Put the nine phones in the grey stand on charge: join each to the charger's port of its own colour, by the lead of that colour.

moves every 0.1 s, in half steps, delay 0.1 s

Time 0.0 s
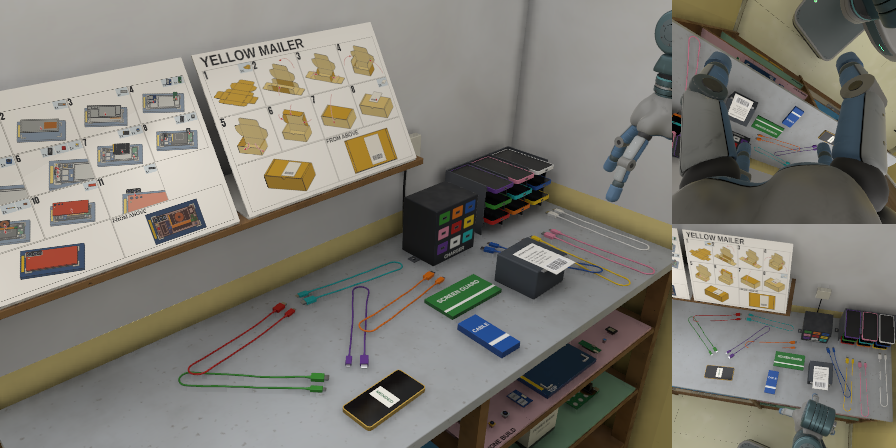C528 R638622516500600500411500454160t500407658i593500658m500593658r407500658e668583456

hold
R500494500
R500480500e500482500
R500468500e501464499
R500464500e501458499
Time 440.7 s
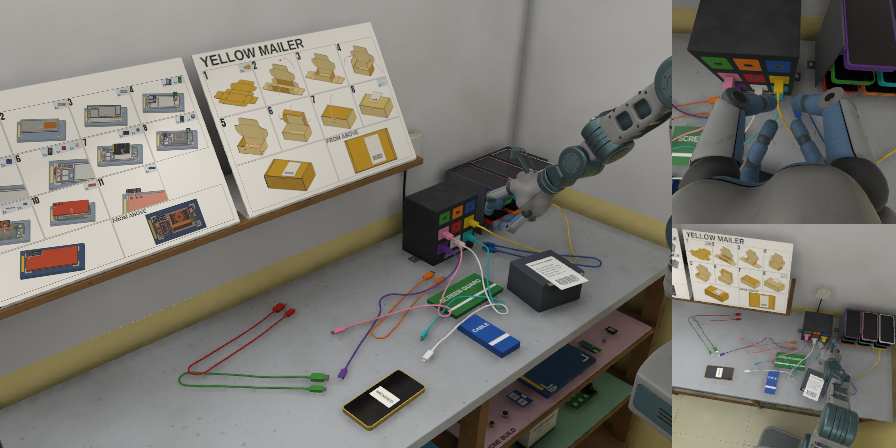C528 R598682603450572548586548516032t500474657i526500657m500526657r474500657e656581531

R575522543499462501500
R555542535499470501500
R534564529500482503500
R513564518500492500500
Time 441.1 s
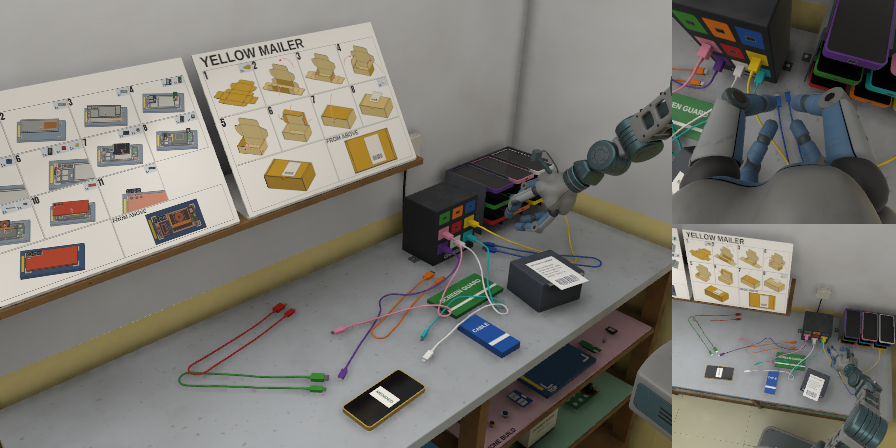C528 R610688609442573536581549532032t500474657i526500657m500526658r474500657e666586542

R505546509
R500526503
R500516503
hold
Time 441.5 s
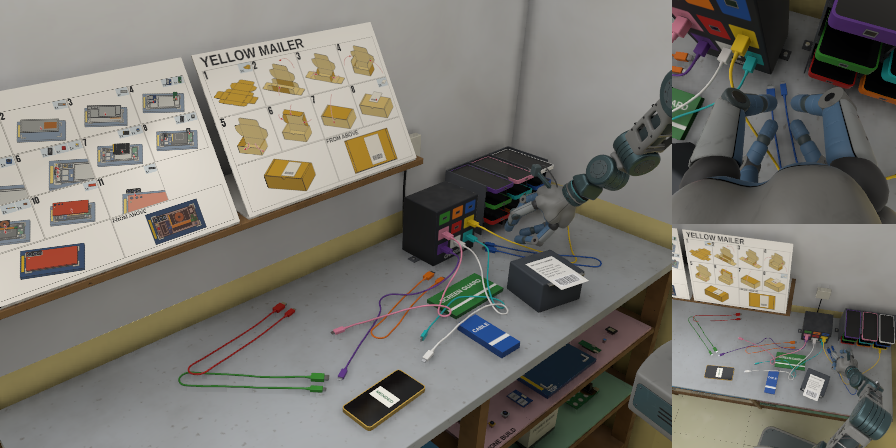C528 R611697611441573535580549534032t500474657i526500657m500526658r474500657e667593551

R500502500
hold
hold
R485512510501498504500t500505500i496500500m500495500r504500500
R473522518502496506500
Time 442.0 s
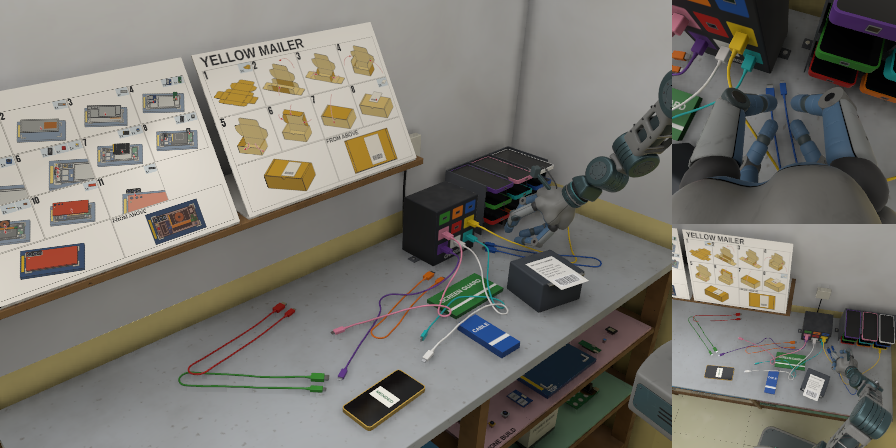C528 R611698611441573535580549534032t500474657i526500657m500526658r474500657e667593552

R478518514t500505500m500495500r505500500
R490506506501500501500t500504500i496500500m500495500r505500500
R484512512503500503500t500503500i496500500m500496500r505500500
R469526522504498504500i496500500r503500500
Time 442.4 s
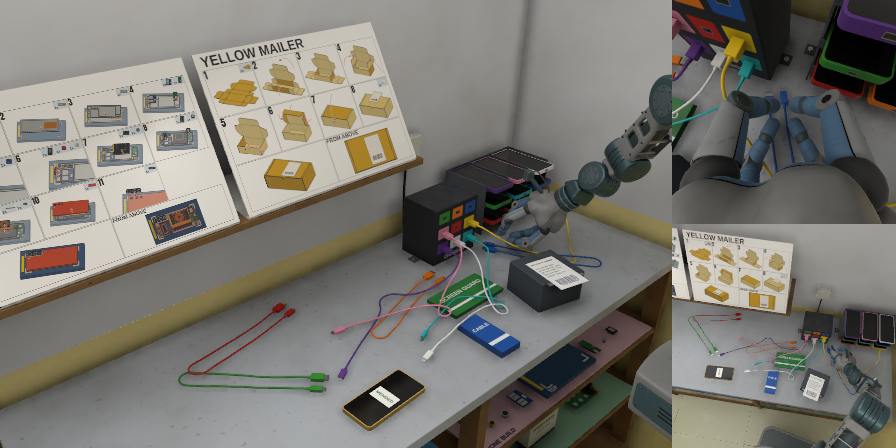C528 R606701614438571535578550536021t500480658i522500657m500521658r479500657e665597555

R471532518502498506500t500507497i491500496m500490495r509500496
R484526509t500501500i499500500m500499500r501500500
R491516505501500501500i500500501
R488512505m500504502
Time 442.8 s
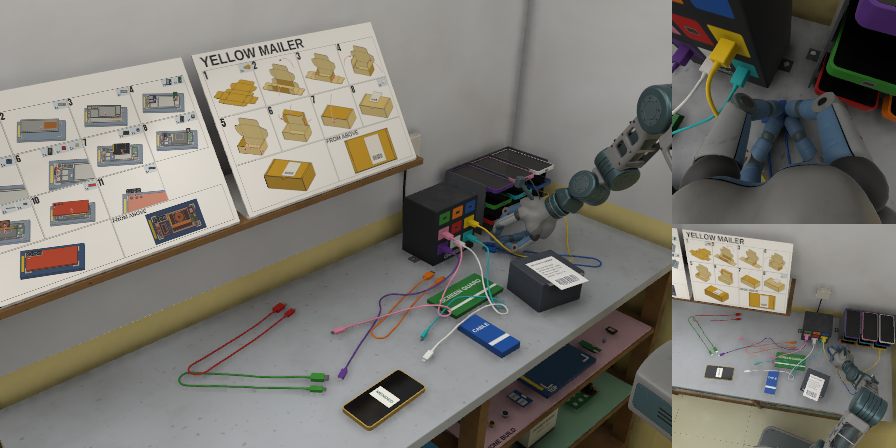C528 R601707617436568536576552538009t500485656i515500655m500514655r486500656e662604560

R490510504
R494510502t500499500r498500501
R496510501
Rm500503502r496500502
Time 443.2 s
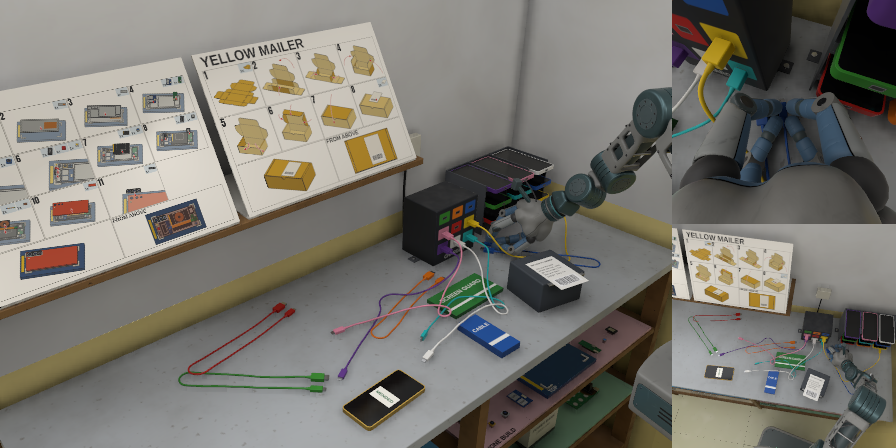C528 R600708618436568536576552538013t500483657i518500657m500515656r485500656e660606561

Rm500505502r495500502
Rm500505503r494500503
Rm500506503
Rm500507503r493500503
Rt500491500i509500500m500487496r513500496
hold
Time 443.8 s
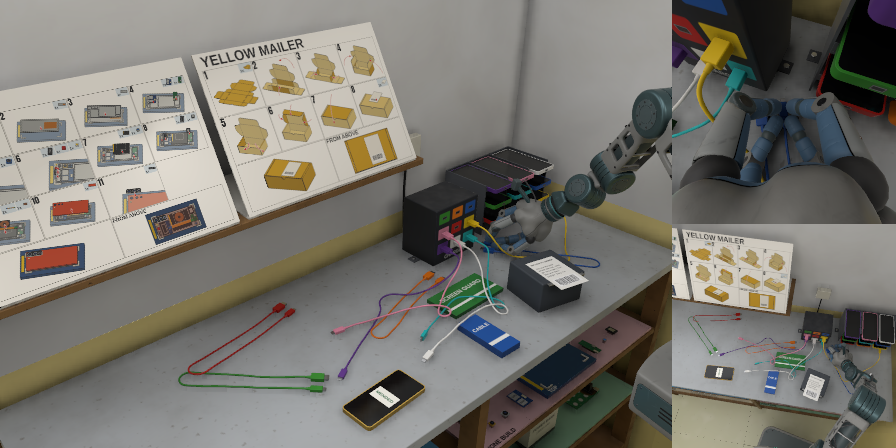C528 R599708618436568536576552538013t500482657i518500658m500514656r486500656e660606561

hold
Rm500493498r506500498
Rm500494498
Rm501495498r505499498
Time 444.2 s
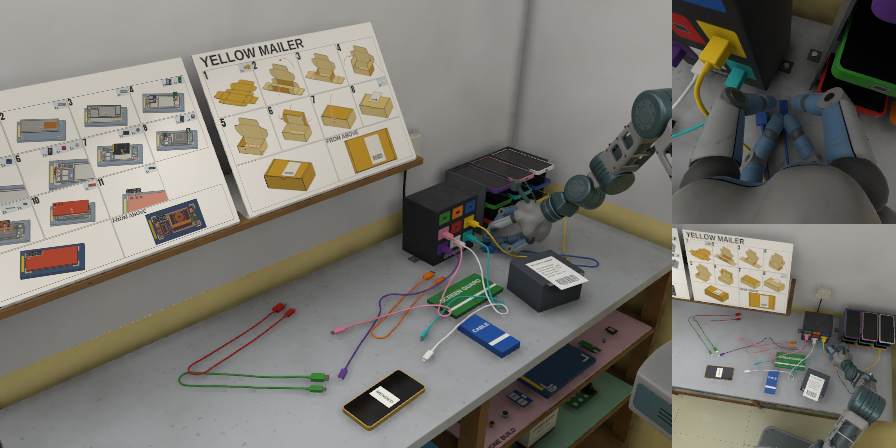C528 R599709619436568536576552538018t500474657i526500658m500510657r490500656e660606562

Rr505499498
hold
hold
hold
Rm500485490r515500490
Rr516500490
hold
Rm500486491r515500491
Rr514500491
Rm500486492
hold
hold
hold
Rm500485491r515500491
Rm500484490r516500490
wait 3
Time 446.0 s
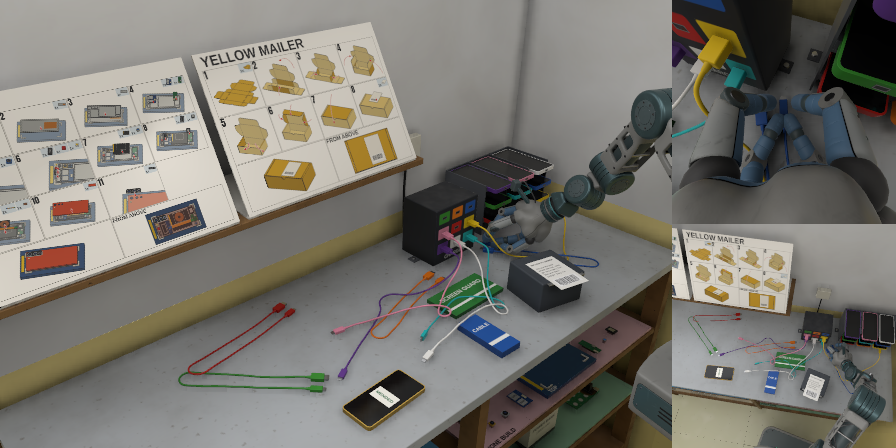C528 R599709619436568536576552538017t500473657i526500658m500510656r490500656e660606562

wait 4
R499498499
R499494499
R500490500
R500488500
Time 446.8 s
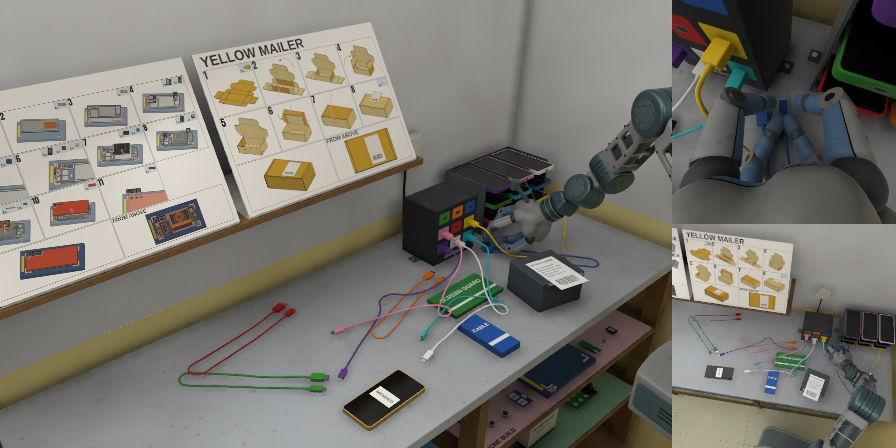C528 R599708618436568536576552538017t500473657i526500658m500510656r490500656e660606561

R500490500
R500494500
R500496500
hold
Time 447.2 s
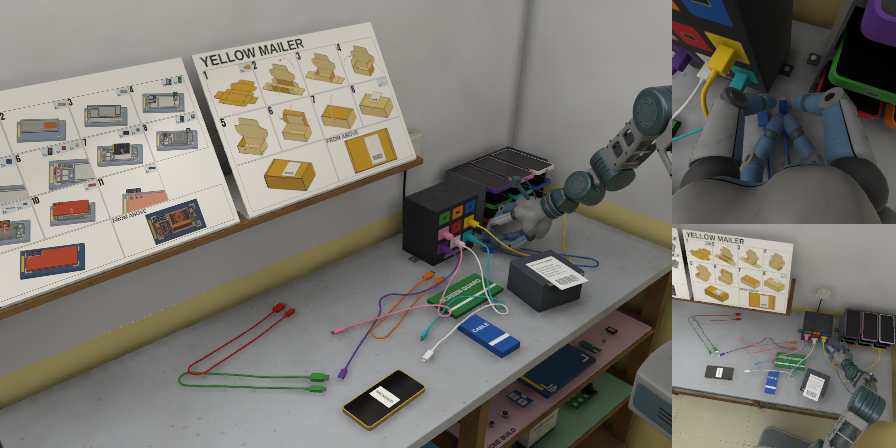C528 R599706618436568536576552538017t500473657i526500658m500510656r490500656e660604561

Rm500485491r515500491
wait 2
R515486492
R531472486
R545460487500504500500
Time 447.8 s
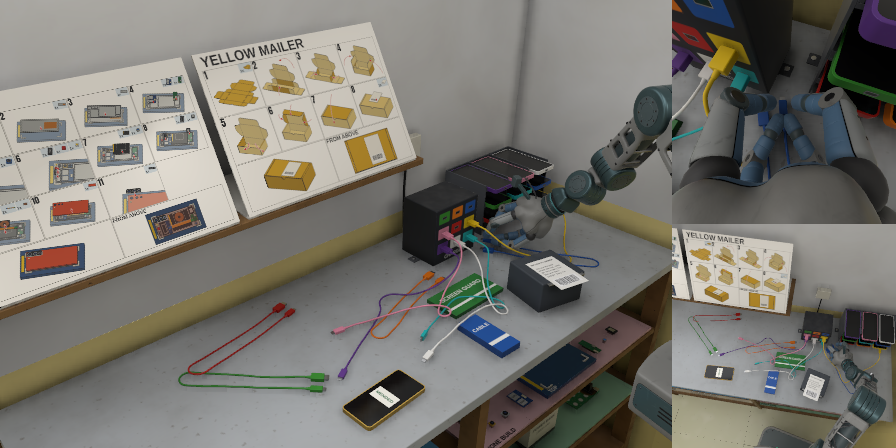C528 R600705618436568536576552538017t500473657i526500658m500510656r490500656e661603560

R554456495499510499500
R566452505499516499500
R577448517500520500500
R582454532500522500500
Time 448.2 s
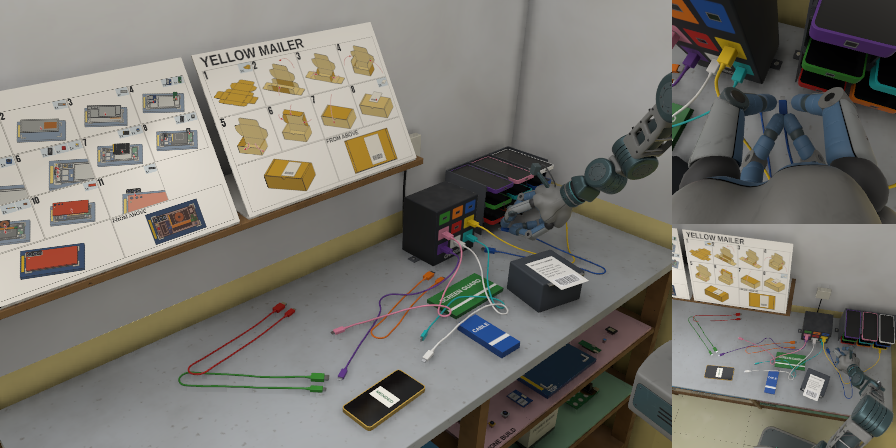C528 R611696617439568540579552533017t500473657i526500658m500510656r490500656e668595553

R579464545499522499500
R576474553499520499500
R574478560500518500500
R575484564500516500500
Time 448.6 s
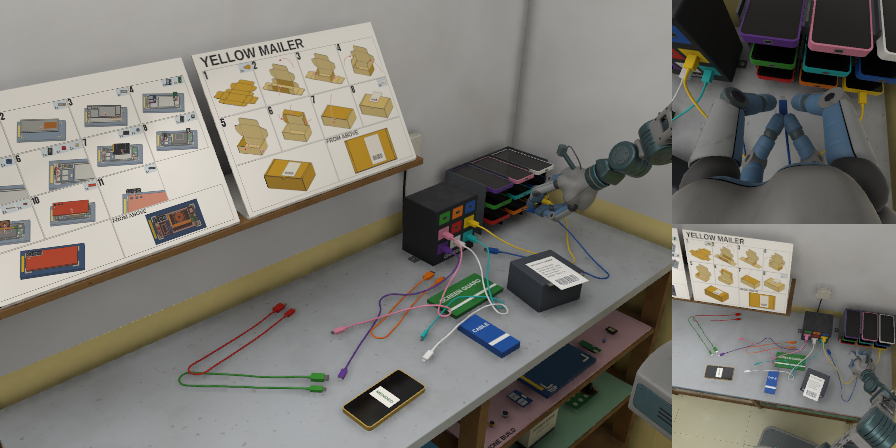C528 R629688626446569549583552520017t500473657i526500658m500510656r490500656e676590549

R572488570500516500500e539518517
R565492573500512500500e535526525
R558494574500510500500
R540502566
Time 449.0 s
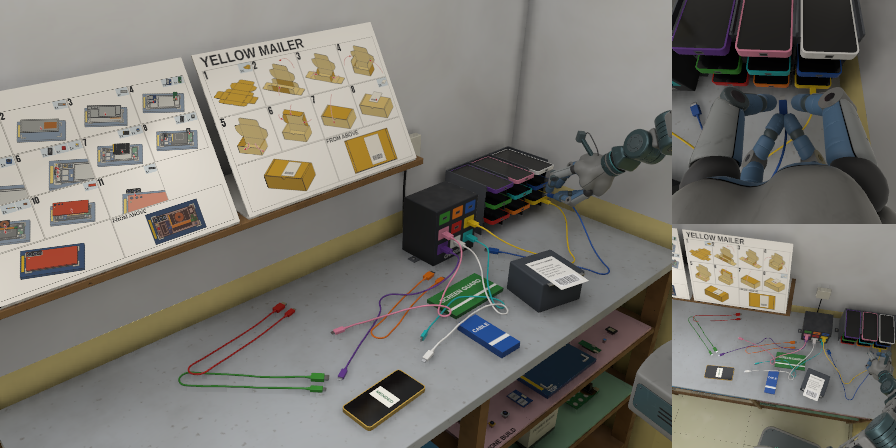C528 R644685640452569554585552510017t500473657i526500658m500510656r490500656e683594553

R522508550
R510510529503502500500
R499508514
hold
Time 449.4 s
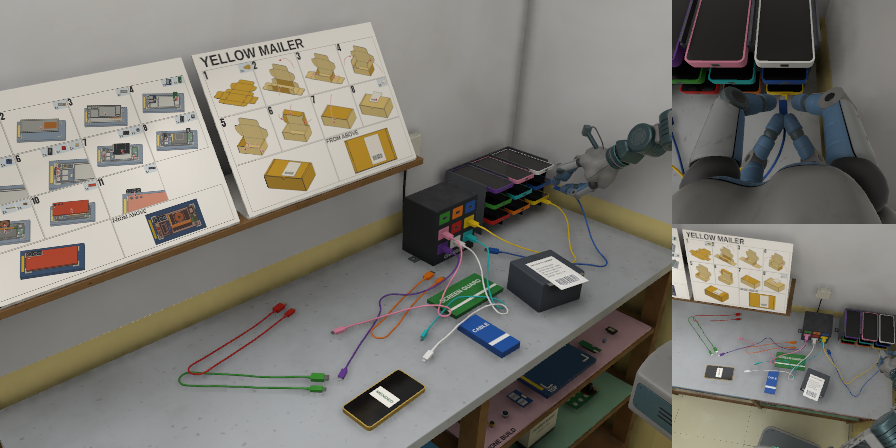C528 R651686651453569555585552508017t500473657i526500658m500510656r490500656e686600558

R499502501
hold
R499500499
hold
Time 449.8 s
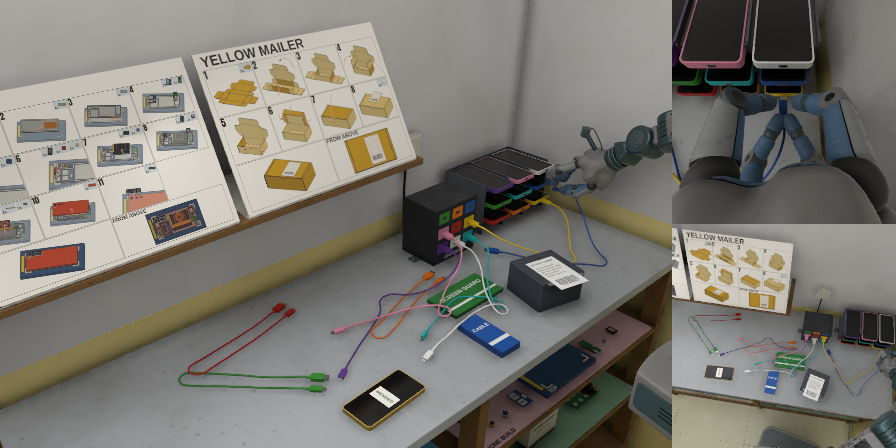C528 R650687652453568556585552508017t500473657i526500658m500510656r490500656e686601559

hold
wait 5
R493502507496508498500
R486504515495514497500
R481504517497510497500
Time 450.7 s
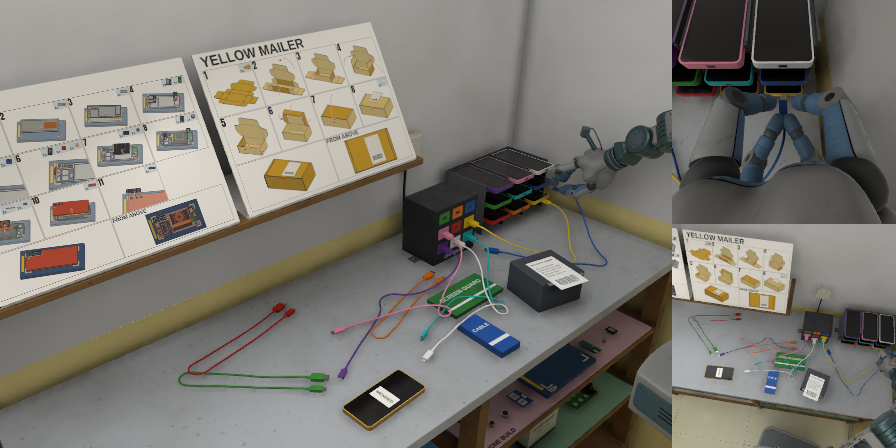C528 R650687652455569556585552506017t500473657i526500658m500510656r490500656e685601559

R486502515500506500500
R492500512
R494500508
R494502505
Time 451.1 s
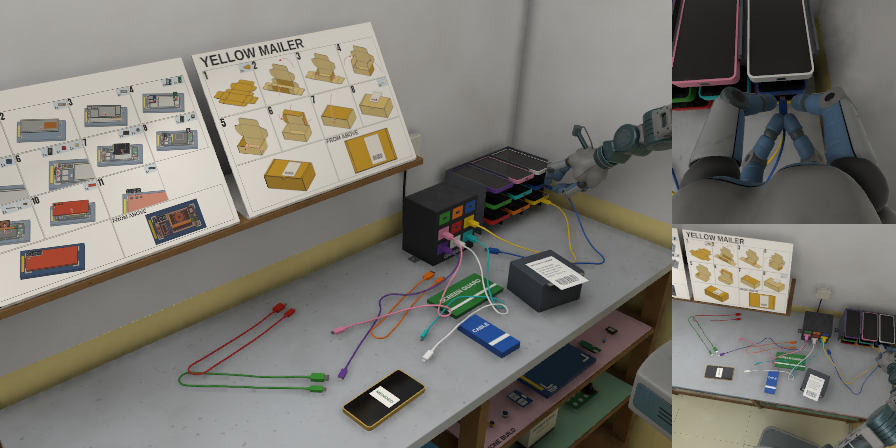C528 R647688656458570558586551501017t500473657i526500658m500510656r490500656e681602560

R497500505
hold
hold
hold
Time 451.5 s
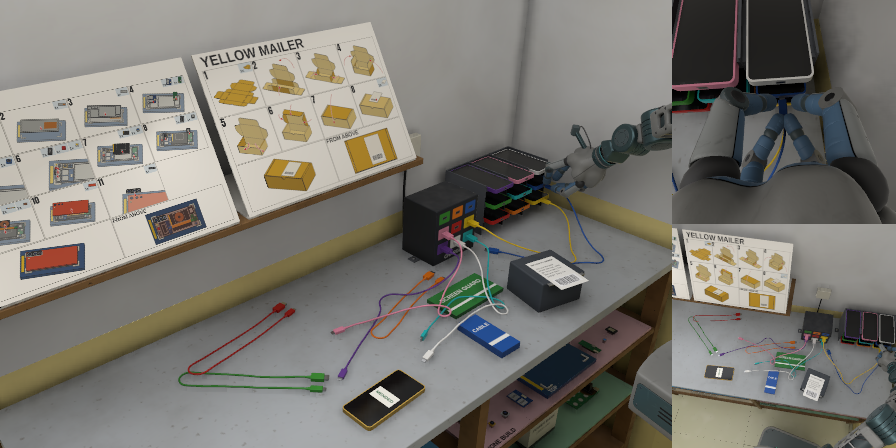C528 R646688657458570558586551500017t500473657i526500658m500510656r490500656e680603561

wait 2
R496500501
hold
R494500502
R494500505
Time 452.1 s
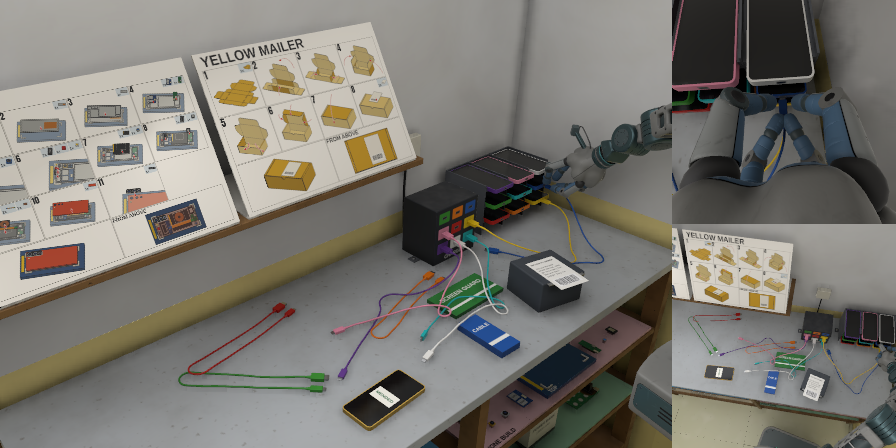C528 R646688657458570558586551500017t500473657i526500658m500510656r490500656e680603561

hold
hold
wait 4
R493500504
R491500505
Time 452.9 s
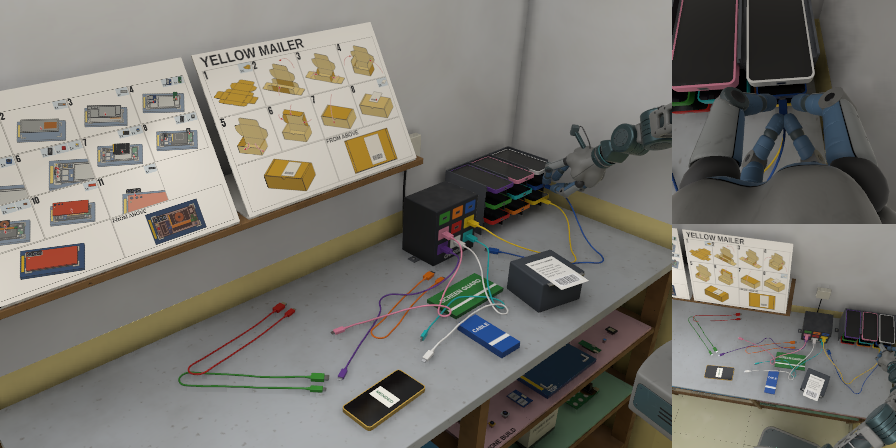C528 R646688657458570558586551500017t500473657i526500658m500510656r490500656e680603561

hold
R493500507
hold
hold
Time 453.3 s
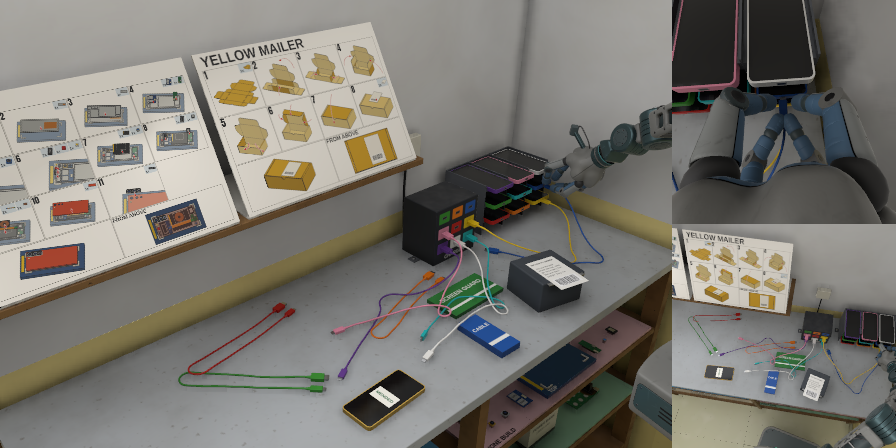C528 R646688657458570558586551500017t500473657i526500658m500510656r490500656e680603561

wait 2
R491500508
R490500509
R488500511
R488500511
R488500511
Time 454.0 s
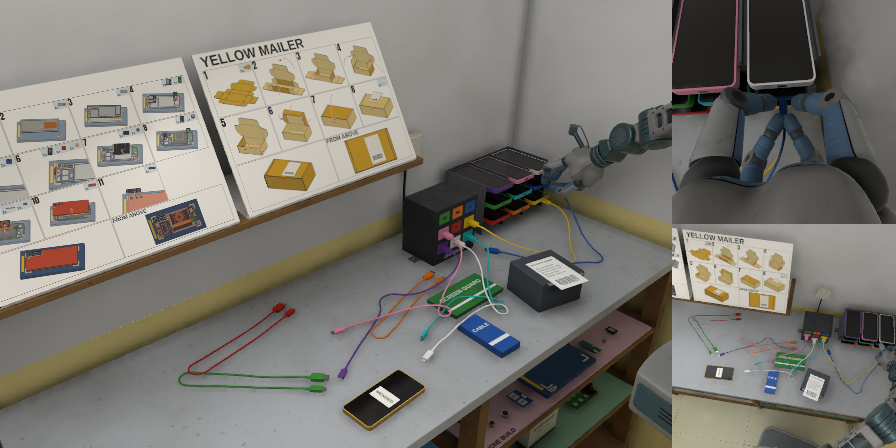C528 R645688657458570558586551500017t500473657i526500658m500510656r490500656e679603561

R488500511
hold
R488502511
hold
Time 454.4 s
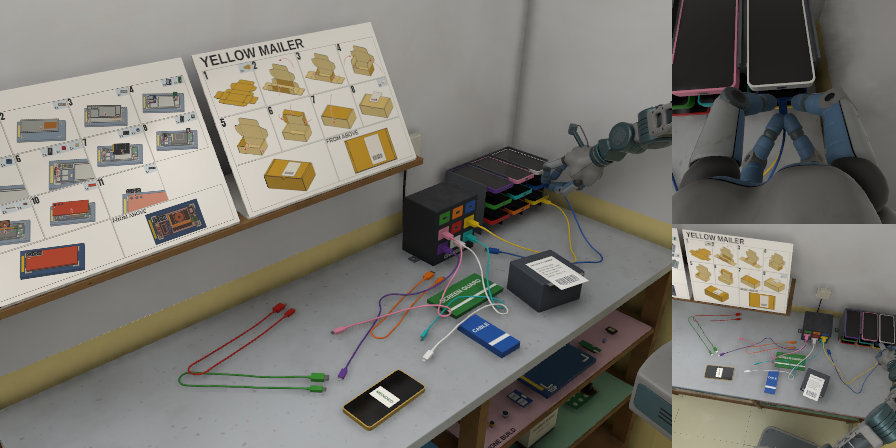C528 R645688658459571557586551500017t500473657i526500658m500509656r490500656e679603561

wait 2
R490502506t500501500i499500500m500519502r481500502
R493502504m500523502r478500502
R497502500m500525502r476500502
R505502493m500515501r489500501
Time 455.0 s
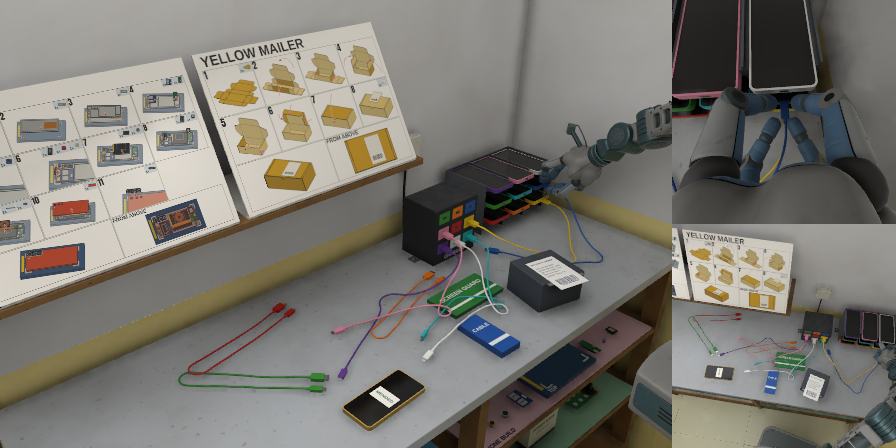C528 R644688658458570558586551501031t500474657i526500658m500524657r476500657e679604561

Rm500501500r501500500
R506500498m500494500r505500500
R506498498r505500500
R507496493
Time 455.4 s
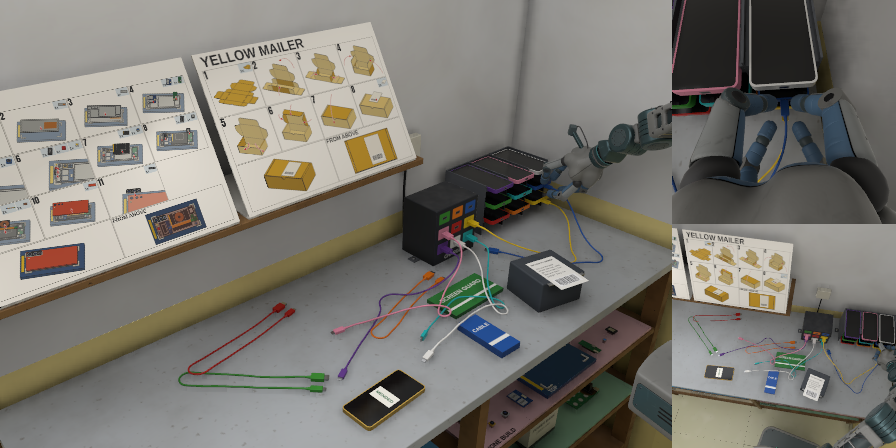C528 R645688657458570558586551501036t500474657i526500658m500529657r472500657e679603561

R508492491497500497500m500498500
R509488486495500494500
R513486478
R519486473
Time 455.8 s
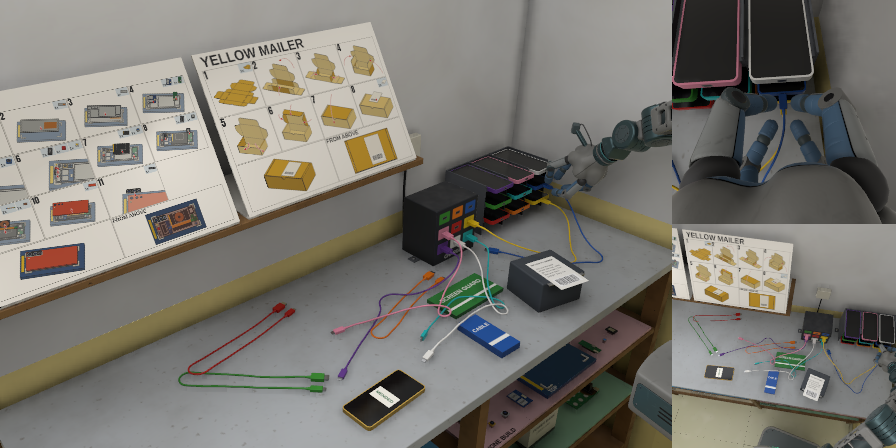C528 R647686655460572557587549500033t500474657i526500658m500526657r474500657e680601559

R517492480
hold
hold
hold
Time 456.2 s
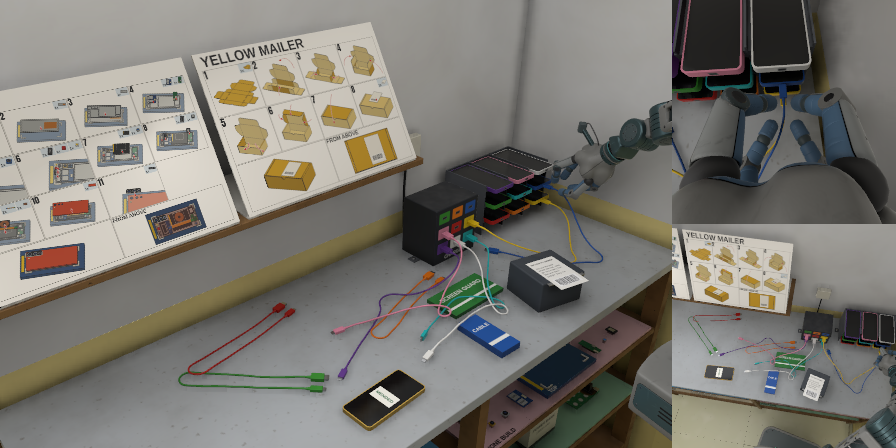C528 R650685651460572556587549499033t500474657i526500658m500526657r474500657e681597556

R505474488500498500500
R503456473500494500500
R478468450499486501500
R445492434499476501500
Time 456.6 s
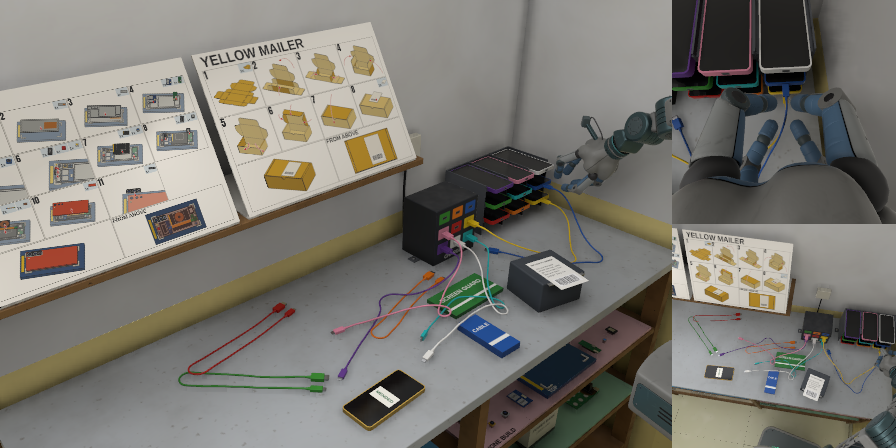C528 R650679648458572555587549502033t500474657i526500658m500526657r474500657e682594553

R424506426500468500500
R421508423500466500500
R424510420499468501500
R424510423499468501500
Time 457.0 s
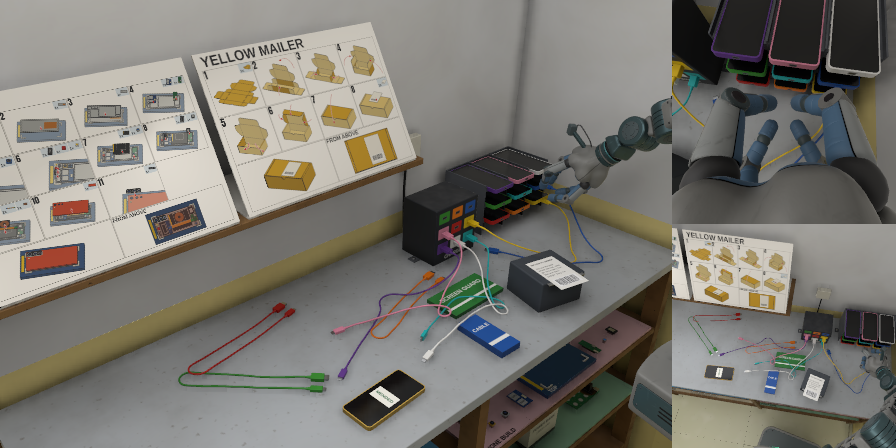C528 R634680631447572545584549521033t500474657i526500658m500526657r474500657e680590549

R425516425500468500500
R428526428500470500500
R435548435499474501500
R444564446499478501500
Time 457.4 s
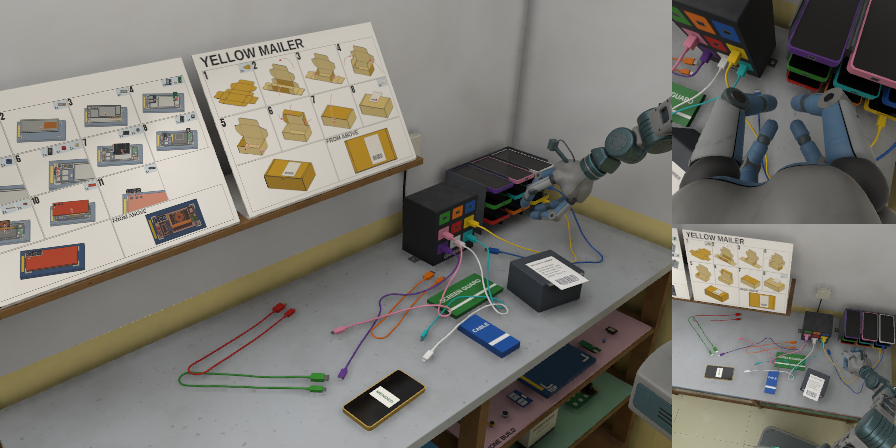C528 R618684615438572532578549540033t500474657i526500658m500526657r474500657e675589547

R461560462500486500500
R475544474500490500500
R484526485
R491514492
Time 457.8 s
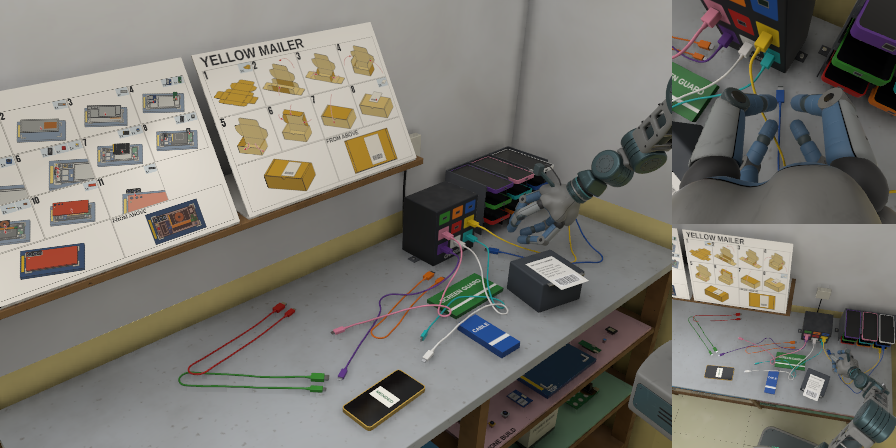C528 R610696607435572525573549547033t500474657i526500658m500526657r474500657e670593552

hold
hold
hold
hold
R486518505t500505500i495500500m500496500r504500500
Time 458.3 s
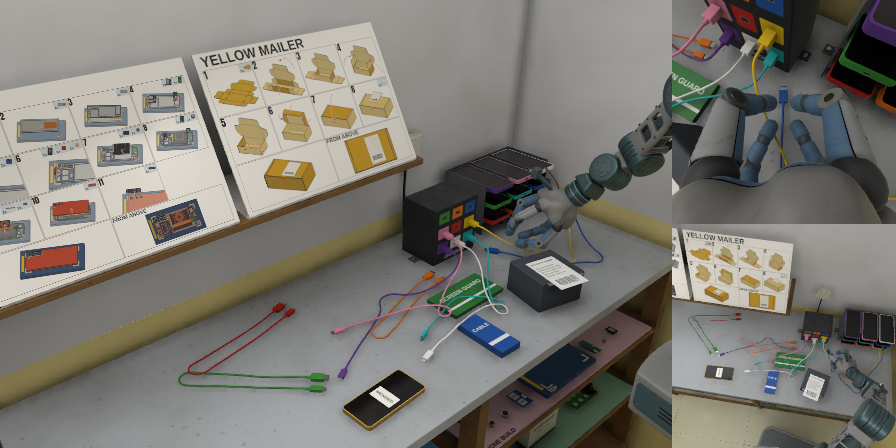C528 R609697607435572525573549547033t500474657i526500658m500526657r474500657e669594553

R473534508500502500500
R477526507t500505500i495500500m500496500r504500500
R493508501t500505500i495500500m500495500r504500500
Ri496500500r504500500
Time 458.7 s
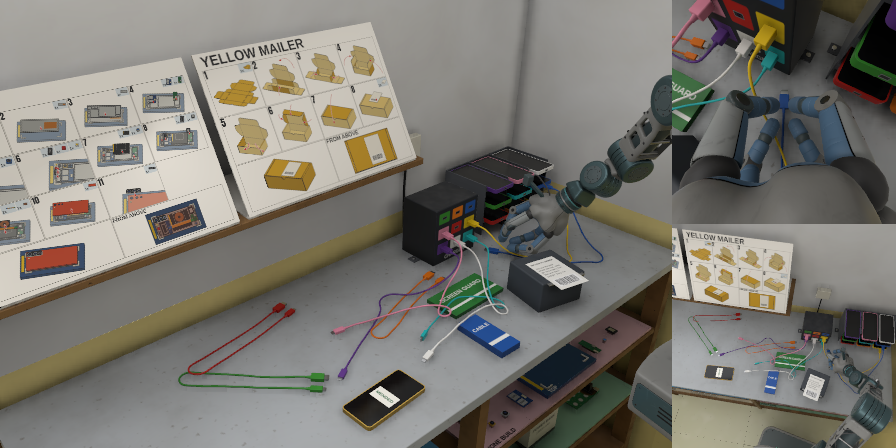C528 R605702608435572526573550546024t500480657i521500658m500522657r478500657e666598556

R499502501m500496500r504500500
R487518503t500507496i488500494m500489495r511500495
R478532506500502500500t500501500i499500500m500498500r502500500
R480532507t500499501
